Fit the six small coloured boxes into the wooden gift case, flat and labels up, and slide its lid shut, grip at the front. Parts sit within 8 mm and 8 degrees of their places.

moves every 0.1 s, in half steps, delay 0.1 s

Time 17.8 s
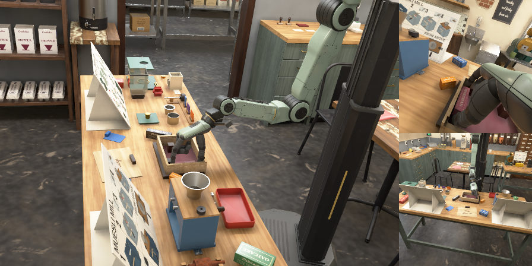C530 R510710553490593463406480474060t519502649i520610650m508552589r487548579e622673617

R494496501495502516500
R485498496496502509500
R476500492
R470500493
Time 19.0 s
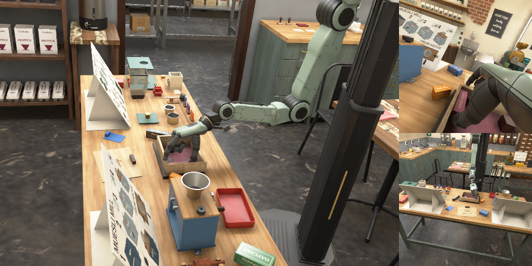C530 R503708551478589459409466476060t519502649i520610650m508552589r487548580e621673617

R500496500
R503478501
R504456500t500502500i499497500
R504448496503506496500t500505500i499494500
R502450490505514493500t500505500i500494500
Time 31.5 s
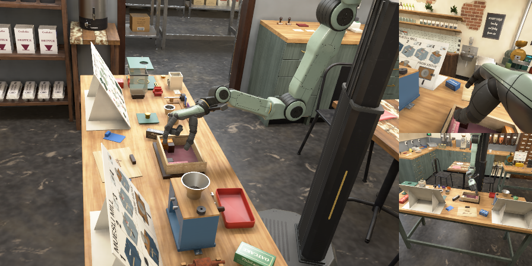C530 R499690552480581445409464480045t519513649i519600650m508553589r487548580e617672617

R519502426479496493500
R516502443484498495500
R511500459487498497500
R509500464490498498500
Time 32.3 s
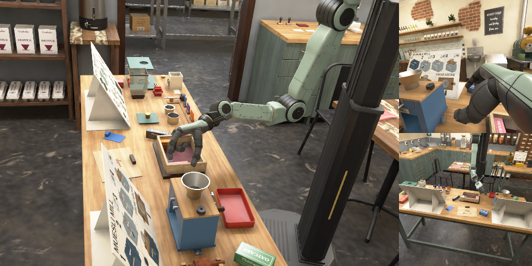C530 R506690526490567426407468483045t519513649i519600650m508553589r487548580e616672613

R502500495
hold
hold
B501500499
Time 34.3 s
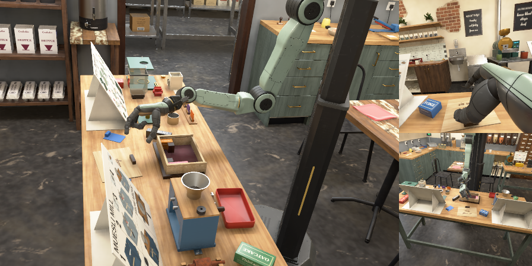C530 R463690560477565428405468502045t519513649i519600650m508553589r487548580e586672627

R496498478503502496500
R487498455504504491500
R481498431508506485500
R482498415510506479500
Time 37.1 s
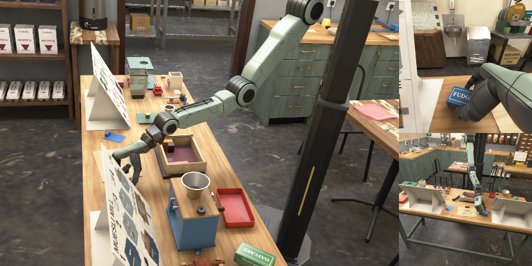C530 R455713514496582443400500507034t519520649i519594650m508553589r487548580e557651596

Rt500504500i500494500
Rt500501500i500496500
R500496500t501507499i502491499m500500498r500501498
R500476500t501513498i502486498m500500496r500500496
R500454500t501515497i502485497
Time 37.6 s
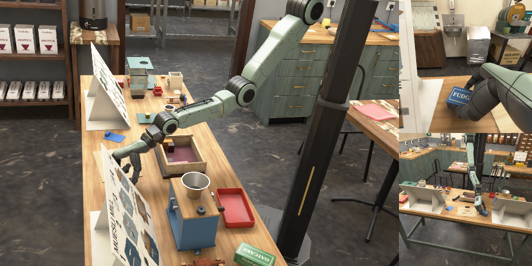C530 R455713514496582443400500507032t519521649i519591650m508552589r487548580e557651596

R504444503498502501500t501517497i501484497m500500496r500500496
R508448507498506501500i502483497m500500496r500500497
R509460509498508501500i502484497m500500496r500500497
R511472513497510499500m500500496r500501497
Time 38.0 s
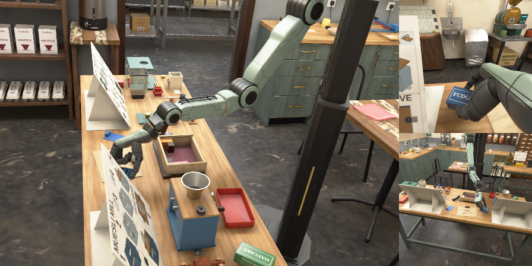C530 R456701515493581442401499511030t519522649i519589650m508553583r487549574e560654598

R518474522496514500500
R529470535494520501500t502517497m500500496r500501497
R544472552494528501500
R555474564494532501500m500501497r500501497
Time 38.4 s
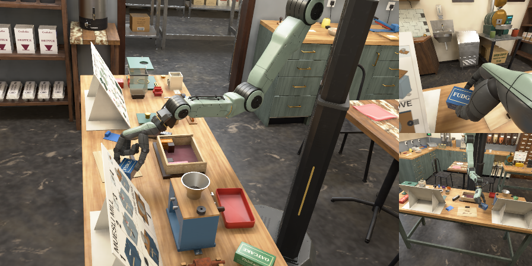C530 R461695521485579441403500524030t519522649i519589650m508553578r487550571e567659601

R560480571495534503500
R564484573496536502500
R564486575496536502500m500501499r500501499
R564488575498536501500
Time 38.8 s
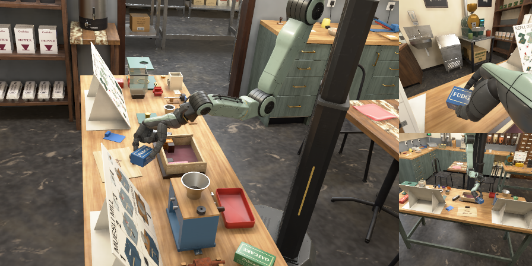C530 R473690537468577444413500549030t519522648i519589650m508554576r487551568e582668610

R564490578500536500500
R565490577502536499500
R564490575502538499500
R562492574503538496500
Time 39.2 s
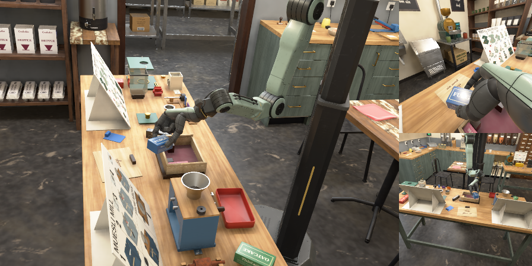C530 R485688552456576452427500568031t519522648i519589650m508554576r487551568e595672618

R562494574504536496500
R561496572504536496500
R557504570504536494500
R552510563504534491500
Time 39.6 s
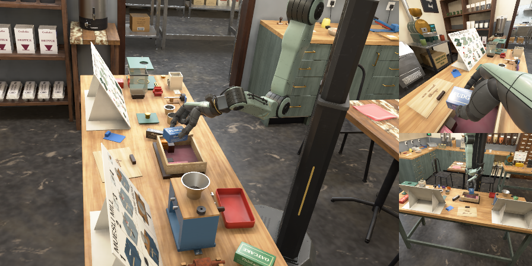C530 R500686572445578469451500587031t519522648i519589650m508554576r487551568e602674624

R540516549505528493500
R527520531504522494500
R517526521504516494500
R511526513502512495500
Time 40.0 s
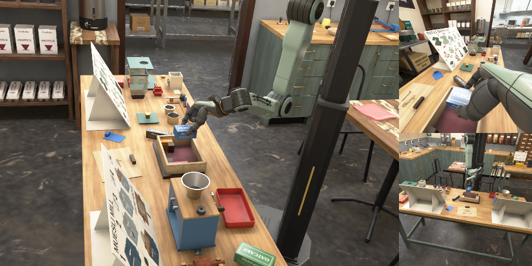C530 R508689581444580481467500595031t519522648i519589650m508554576r487551568e605674626

R506528508
R504530503502504499500
R501522502502502499500
R500508500
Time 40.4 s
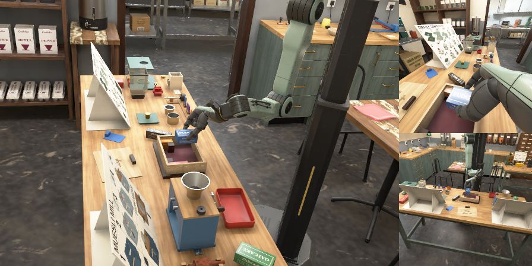C530 R509696583444582485474499596031t519522648i519589650m508554576r487551568e606675627

hold
hold
R500504500
R500510500
R500516500498500501500
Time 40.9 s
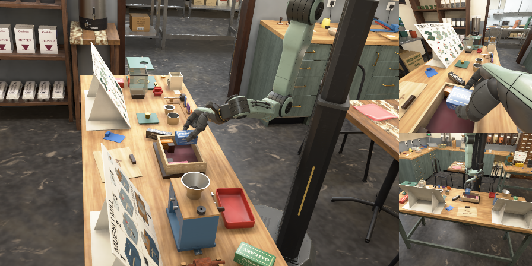C530 R509697583445582485473499596031t519522648i519589650m508554576r487551568e606675627

R501518502
R501518502
R500516500
R500518500
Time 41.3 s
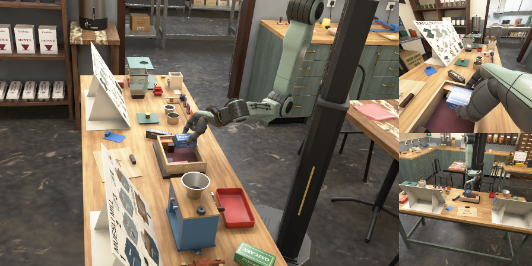C530 R509701583444582485473500596031t519522648i519589650m508554576r487551568e606675628

R500522500
R500526500
R501528502
R501528502
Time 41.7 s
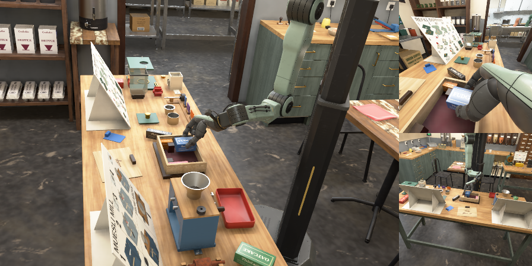C530 R509706583444582485473500596031t519522648i519589650m508554576r487551568e607675629

R500526500t501512498i502488498
R500516500t500504500i500496500
R502506499t500499500i500501500
hold
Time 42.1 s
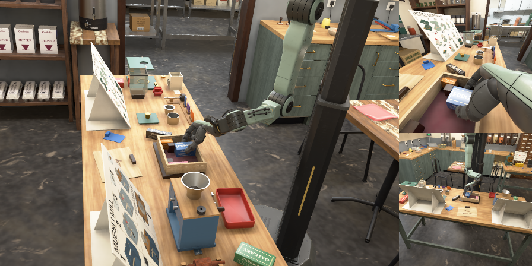C530 R509711583444582485473500596031t519522648i520590650m508554576r487551568e607675629

Rt500499500
Rt500499500i500501500
Rt500497500i500503500
Rt500495500i500505500m500499504r500499503
Rt500497500i500504500m500498508r500498507
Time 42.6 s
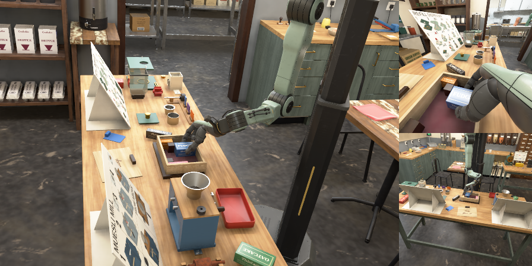C530 R509712583444582485473500596036t519519649i519593650m508554576r487551568e607675629

Ri500502500m500498509r500497508
R499498498505500502500m500499509r500498508
R498496496513500504500m500500506
R500494496521500505500r500500503
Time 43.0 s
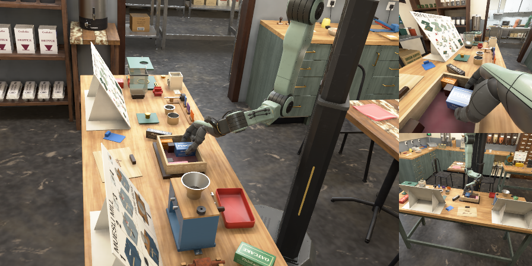C530 R509711583443581487473497596039t519516649i519596650m508552587r487548577e607675629

R501494493526500507500m500500502
R500492491529500508500m500500501r500500501
R501492493529500508500
R501494493526500507500
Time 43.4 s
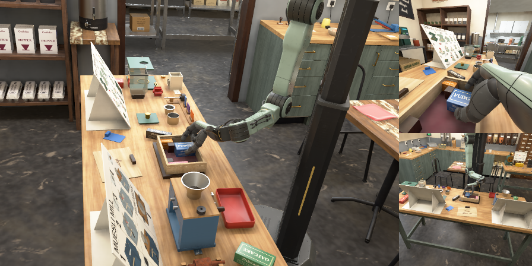C530 R509710582439579503474476594039t519516649i519596650m508552589r487548579e605674625

R501494493525500505500
R497496504518500504500
R495498516509500504500
R493500526
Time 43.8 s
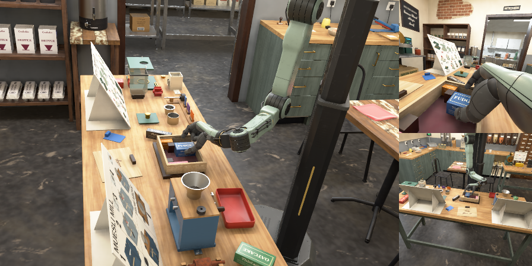C530 R509708583436575515475461589039t519516649i519596650m508552589r487548579e603674620

R492500529502500499500
R492500529
R493500526
R496500520
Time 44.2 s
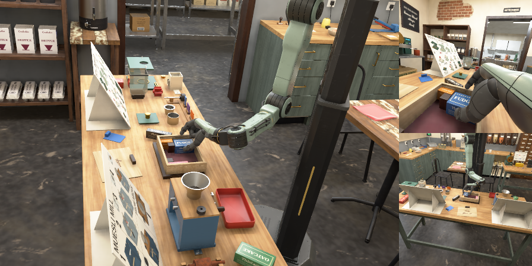C530 R507708588436575516475460588039t520516649i519596650m508552589r487548579e604674624

R498500510
hold
Rt500501500
R499500498
hold
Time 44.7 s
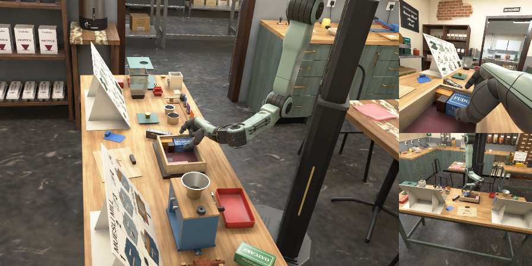C530 R507708591436575516475459588039t519516649i519596650m508552589r487548579e605674625

hold
R502496499t500501500
R502474499t500502500
R504452498t500501500
